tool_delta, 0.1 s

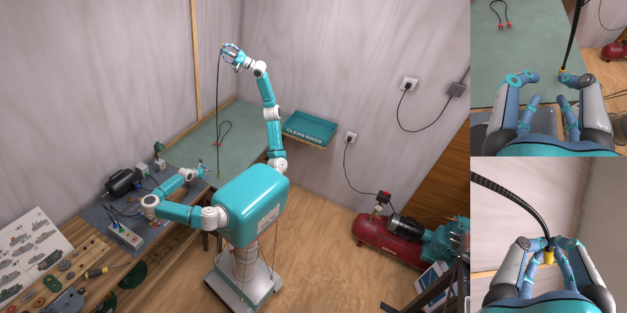R -45 493 1421, -91 -38 19, 42 -82 39, 14, tips 0 -10 122, 9 0 122, 0 17 123, -18 0 124. L -146 1249 1284, 51 53 68, 79 -60 -12, 42, tips 0 28 123, 28 0 123, 0 -28 123, -28 0 123. Base. Camera 2226, 2 65 76, 100 -4 0

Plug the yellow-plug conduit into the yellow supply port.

R495499497500500500486t500524484i471500475m500464474r537500474 Lt500500500i500500500m500500500r500500500
